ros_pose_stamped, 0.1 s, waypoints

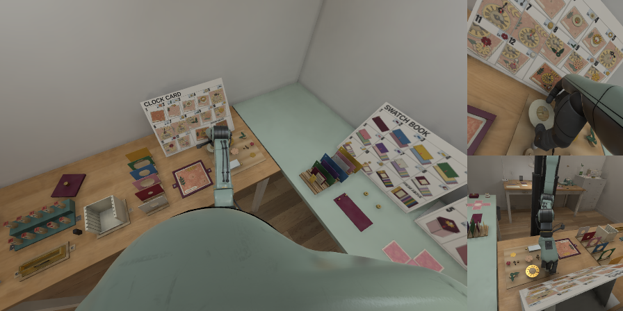R 706 -94 29, 0 0 -100, 100 1 0, 35, tips 20 19 138, 20 93 139, 8 52 81, -13 50 72. Base. Camera 98 -21 832, 53 -17 -83, -30 -96 0
pose: {position: {x: 0.7059, y: -0.0944, z: 0.0285}, orientation: {x: 0.703, y: 0.711, z: -0.001, w: 0.001}}
gripper: {position: 0.0345}
thumb: {thumb_x: 0.0196, thumb_y: 0.0193, thumb_z: 0.1381}
index: {index_x: 0.0201, index_y: 0.0934, index_z: 0.1393}
middle: {middle_x: 0.0080, middle_y: 0.0525, middle_z: 0.0808}
ring: {ring_x: -0.0134, ring_y: 0.0503, ring_z: 0.0715}
base: {forward: 0.0000, left: 0.0000, turn_left: 0.000}

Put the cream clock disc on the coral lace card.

pose: {position: {x: 0.7058, y: -0.0944, z: 0.0370}, orientation: {x: 0.702, y: 0.712, z: 0.003, w: 0.004}}
gripper: {position: 0.0328}
thumb: {thumb_x: 0.0198, thumb_y: 0.0210, thumb_z: 0.1378}
index: {index_x: 0.0200, index_y: 0.0910, index_z: 0.1391}
middle: {middle_x: 0.0080, middle_y: 0.0525, middle_z: 0.0809}
ring: {ring_x: -0.0134, ring_y: 0.0503, ring_z: 0.0717}
base: {forward: 0.0004, left: 0.0000, turn_left: 0.000}
